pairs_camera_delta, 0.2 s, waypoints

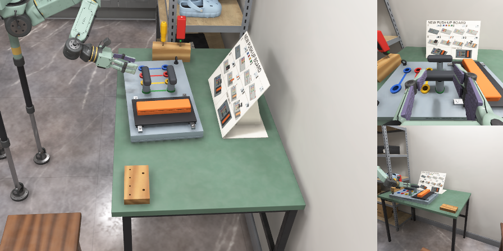R -238 -258 1862, 91 19 37, 17 64 -75, 60. Base. Camera 1197, 6 -76 -64

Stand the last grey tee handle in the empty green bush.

done
